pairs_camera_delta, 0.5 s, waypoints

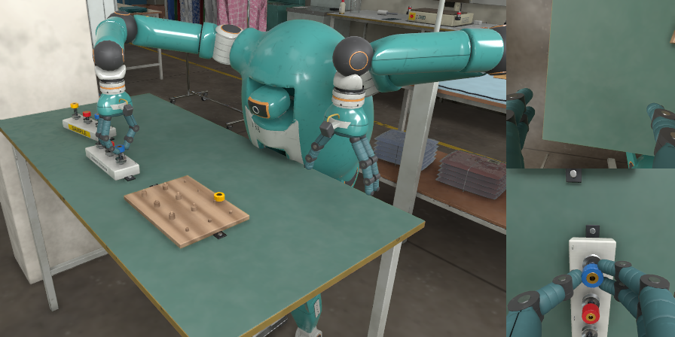R -349 -59 1157, -1 90 43, -71 29 -64, 16, tips 0 -17 145, 12 16 147, -12 16 146. L 175 11 893, -2 90 43, -74 -30 60, 126, tips 0 75 145, 12 -74 147, -12 -74 147. Camera 531, 2 -90 -43

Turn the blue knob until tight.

R: position x=+1 y=+1 z=-2 rotation rx=-0.8 ry=+57.3 rz=+27.2 grip=-15 thumb thumb_x=+0 thumb_y=+12 thumb_z=-5 index index_x=+0 index_y=-9 index_z=-3 middle middle_x=+0 middle_y=-9 middle_z=-3 | L: position x=+0 y=+0 z=+0
